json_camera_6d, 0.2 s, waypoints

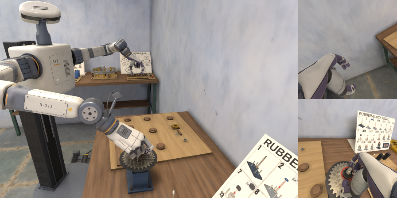R -36 183 624, 19 73 65, 89 15 -43, 25, tips 17 19 106, 17 75 108, 6 44 66, -10 42 59, -22 41 54. L -88 -194 1295, 1 94 35, -95 12 -29, 55, tips 15 -12 124, 24 -82 125, 7 -82 125, -10 -40 66, -21 -39 59. Base. Camera 526, 0 -93 -36
{"right": {"position": [-0.036, 0.183, 0.624], "rotation": [0.410, -0.664, 0.625, 0.891, 0.147, -0.429], "gripper": 0.025, "thumb": [0.017, 0.019, 0.106], "index": [0.017, 0.075, 0.108], "middle": [0.006, 0.044, 0.066], "ring": [-0.010, 0.042, 0.059], "little": [-0.022, 0.041, 0.054]}, "left": {"position": [-0.088, -0.194, 1.295], "rotation": [0.314, 0.333, -0.889, -0.949, 0.118, -0.291], "gripper": 0.055, "thumb": [0.015, -0.012, 0.124], "index": [0.024, -0.082, 0.125], "middle": [0.007, -0.082, 0.125], "ring": [-0.010, -0.040, 0.066], "little": [-0.021, -0.039, 0.059]}, "base": [0.000, 0.000, 0.000]}

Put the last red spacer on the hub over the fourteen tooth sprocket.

{"right": {"position": [-0.036, 0.183, 0.624], "rotation": [0.410, -0.664, 0.625, 0.891, 0.146, -0.429], "gripper": 0.030, "thumb": [0.016, 0.015, 0.107], "index": [0.017, 0.078, 0.107], "middle": [0.006, 0.044, 0.066], "ring": [-0.010, 0.041, 0.060], "little": [-0.021, 0.040, 0.054]}, "left": {"position": [-0.088, -0.194, 1.295], "rotation": [0.314, 0.333, -0.889, -0.949, 0.118, -0.291], "gripper": 0.056, "thumb": [0.015, -0.012, 0.124], "index": [0.024, -0.082, 0.125], "middle": [0.007, -0.082, 0.125], "ring": [-0.010, -0.040, 0.066], "little": [-0.021, -0.040, 0.059]}, "base": [0.000, 0.000, 0.000]}
